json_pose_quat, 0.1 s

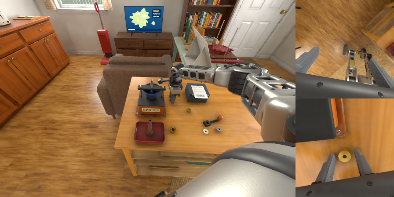R 498 -403 22, 0 0 -100, 92 -38 0, 42. L 417 288 426, 0 0 -100, 0 -100 0, 110. Base. Head -27 46. Camera 112 -36 547, 62 -31 -72, -45 -89 0
{"right": {"position": [0.498, -0.403, 0.022], "rotation": [0.001, -0.831, -0.556, 0.001], "gripper": 0.042}, "left": {"position": [0.417, 0.288, 0.426], "rotation": [0.001, 1.000, 0.000, 0.000], "gripper": 0.110}, "base": [0.000, 0.000, 0.000], "head": [-0.465, 0.797]}

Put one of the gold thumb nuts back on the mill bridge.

{"right": {"position": [0.498, -0.403, 0.017]}}
